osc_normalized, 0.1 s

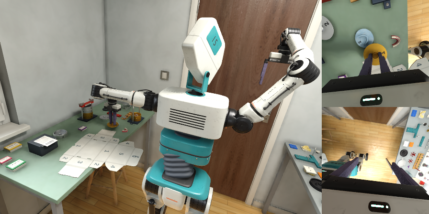R 331 -385 1358, 0 0 -100, 0 -100 0, 128. L 284 647 864, 0 -1 -100, -6 -100 1, 23. Base. Camera -819 -128 1566, 88 30 -38, 36 -93 9

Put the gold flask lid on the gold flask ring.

[0.000, 0.000, 0.000, 0.000, 0.000, 0.000, -1.00, 0.000, 0.000, 0.000, 0.000, 0.000, 0.000, 0.73, 0.085, -0.001, -0.051]
